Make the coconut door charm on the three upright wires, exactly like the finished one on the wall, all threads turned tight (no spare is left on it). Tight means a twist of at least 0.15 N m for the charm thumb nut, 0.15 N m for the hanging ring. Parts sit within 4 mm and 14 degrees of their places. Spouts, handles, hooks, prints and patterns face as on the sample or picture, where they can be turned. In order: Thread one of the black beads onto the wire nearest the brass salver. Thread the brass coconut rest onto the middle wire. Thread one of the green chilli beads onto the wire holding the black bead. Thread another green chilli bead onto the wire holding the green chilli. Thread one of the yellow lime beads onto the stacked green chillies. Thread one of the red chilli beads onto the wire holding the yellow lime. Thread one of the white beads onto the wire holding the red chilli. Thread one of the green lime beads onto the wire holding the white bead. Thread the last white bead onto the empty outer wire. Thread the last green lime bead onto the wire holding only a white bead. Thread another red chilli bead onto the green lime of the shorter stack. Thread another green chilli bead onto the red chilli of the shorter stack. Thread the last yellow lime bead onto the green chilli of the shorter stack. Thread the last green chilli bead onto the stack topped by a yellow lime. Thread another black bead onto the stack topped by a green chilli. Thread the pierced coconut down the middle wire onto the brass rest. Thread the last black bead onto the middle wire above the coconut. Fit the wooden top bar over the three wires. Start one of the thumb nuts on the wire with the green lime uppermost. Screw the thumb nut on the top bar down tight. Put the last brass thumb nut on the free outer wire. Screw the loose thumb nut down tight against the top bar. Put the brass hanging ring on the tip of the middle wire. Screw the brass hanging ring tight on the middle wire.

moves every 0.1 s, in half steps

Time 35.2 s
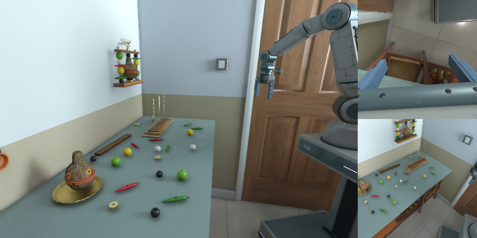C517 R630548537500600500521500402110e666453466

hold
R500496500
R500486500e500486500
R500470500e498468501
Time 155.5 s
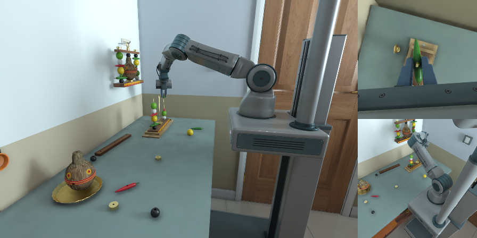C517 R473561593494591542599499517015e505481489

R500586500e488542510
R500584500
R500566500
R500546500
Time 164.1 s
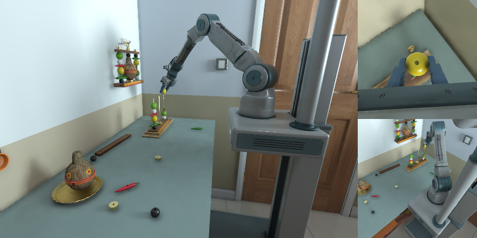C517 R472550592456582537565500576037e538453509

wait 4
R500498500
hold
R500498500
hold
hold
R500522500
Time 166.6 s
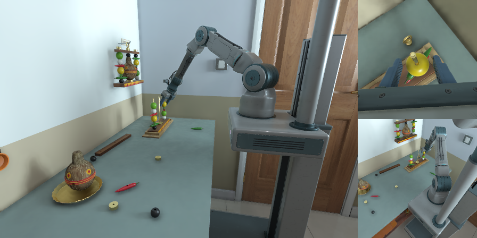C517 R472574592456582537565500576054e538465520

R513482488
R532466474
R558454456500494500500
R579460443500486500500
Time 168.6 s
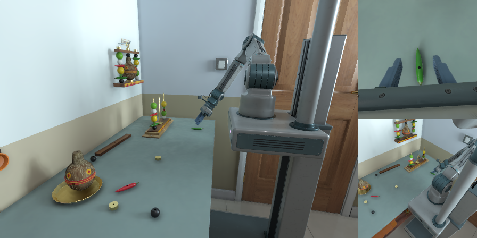C517 R531596556442582496494500600054e607473540

R502530501
R502544501
R501546502
R500534500
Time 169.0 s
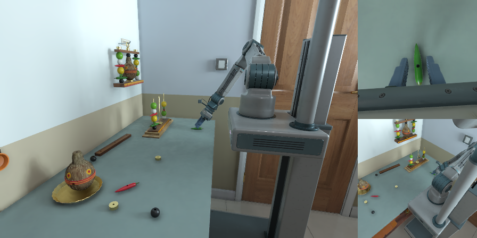C517 R531604556442582496494500600032e609481543

R500516500
hold
hold
hold
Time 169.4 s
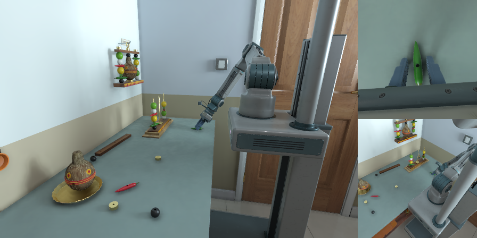C517 R531607556442582496494500600032e609483543

R500500500499500498476
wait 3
R500500500500500500494
hold
hold
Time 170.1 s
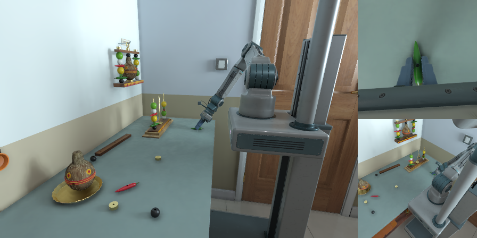C517 R531607556443582496494500600015e608483543

hold
hold
R500474500
R494446502500504500500
R472420512500522500500
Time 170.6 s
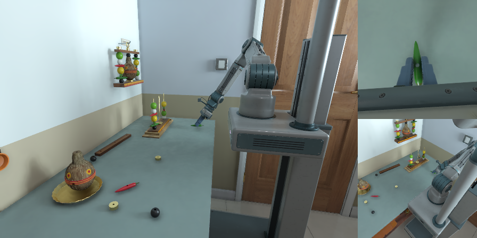C517 R530599557443582498497500600015e607477542

R446408522500544500500
R428406532500560500500
R421410536502566499500
R418412539502568501500e483492499
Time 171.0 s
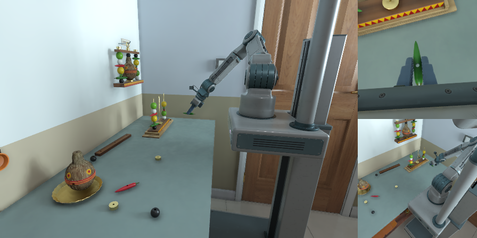C517 R517582563447582519534500594015e607469537

R418412539501570502500e454484499
R418414539500570500500e426474497
R420416541502570499500e406470493
R420418547502570499500e396474487
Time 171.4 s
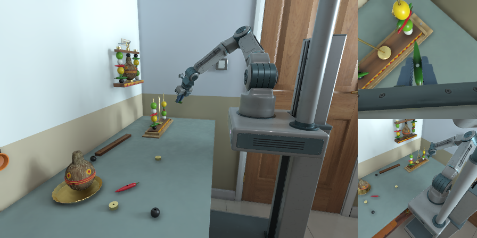C517 R500563571463582543576500564015e593463537

R421418551502570499500e392486486
R422422553502568499500e388500488
R423430558502568499500e381516487
R429450563500568500500e378540490
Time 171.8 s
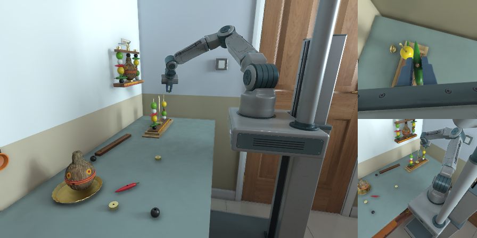C517 R481545585493582556599500512015e569463534

R439472560500562500500e381558492
R459508546502546499500
R479530529504526499500
R495526518504512499500
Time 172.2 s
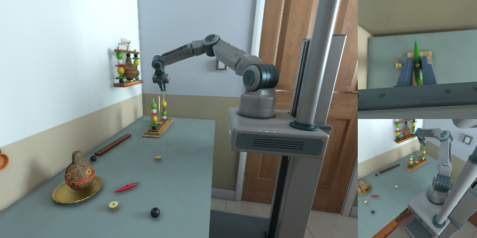C517 R473547593510582556598500482015e549475533

hold
hold
hold
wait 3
R501502502
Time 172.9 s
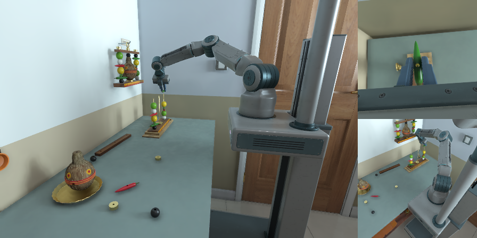C517 R474548593511582557598500482015e548476533

hold
hold
hold
hold
R499504498
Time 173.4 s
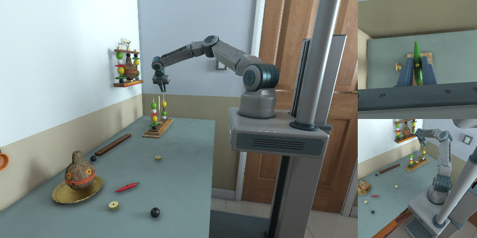C517 R474548594511582557598500482015e548476533

R499508496
R499510498
R500510500498500501500
R502512499
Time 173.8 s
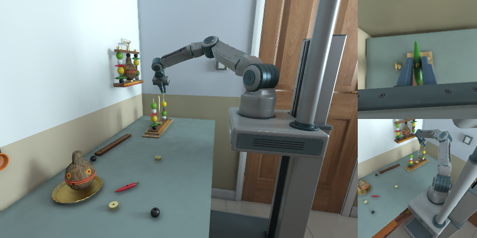C517 R473550593510582556598500482015e548477533

hold
R500502500
hold
hold
R502514499500508500500
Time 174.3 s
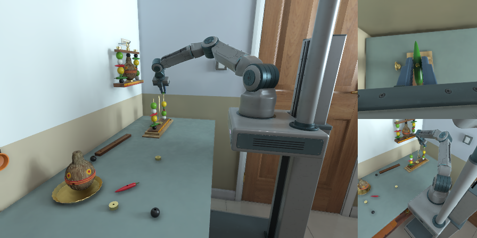C517 R473551593510582556598500482015e548477533

R502530499500516500500
R500546500502524499500
R500554500502530499500e464552498
R502548499500528500500
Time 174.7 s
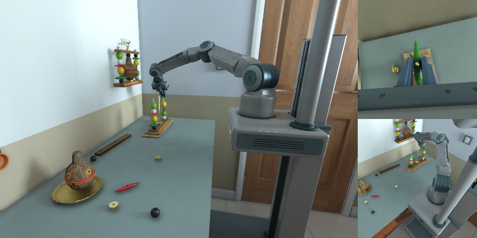C517 R474560593520582554594500466015e541485533

R502536499500520500500
R502516499
hold
R500500500500500500500
